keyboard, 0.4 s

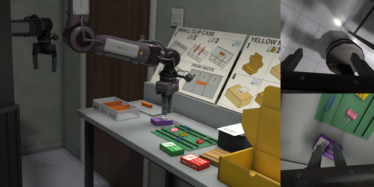R 117 418 1419, 0 100 0, -48 0 -88, 24. L -453 342 1822, 0 100 0, 86 0 -50, 110. Base. Camera 1274, 1 24 97, 100 -4 0

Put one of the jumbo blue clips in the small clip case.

R> d49 f7 s38 e17
